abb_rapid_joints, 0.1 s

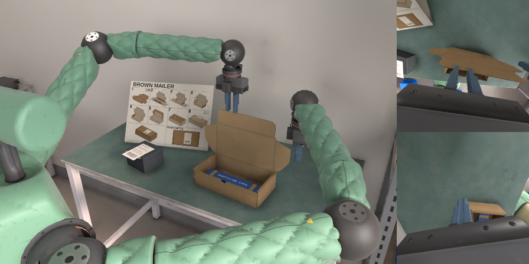R joints 96 37 -86 85 -86 98 -74, 886 -195 143, 0 0 -100, -84 -54 0, 0. L joints 125 26 -112 89 121 -86 69, 810 56 283, 0 0 -100, 22 -97 0, 20. Torso joints 462. Camera -15 -739 770, 57 69 -45, 76 -65 -4
T_ROB_R: MoveAbsJ [96.4,37.2,-85.8,85.3,-85.9,97.9,-74.4], vmax, fine, tool0;
T_ROB_R: g_MoveTo 0.0;
T_ROB_L: MoveAbsJ [125.2,26.3,-111.9,88.8,120.7,-86.3,68.5], vmax, fine, tool0;
T_ROB_L: g_MoveTo 19.7;
Set_torso [462.1];

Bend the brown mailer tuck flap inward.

T_ROB_R: MoveAbsJ [96.5,37.2,-85.8,85.3,-86.0,98.0,-74.3], vmax, fine, tool0;
T_ROB_L: MoveAbsJ [125.6,27.0,-111.8,91.7,120.7,-85.4,70.4], vmax, fine, tool0;
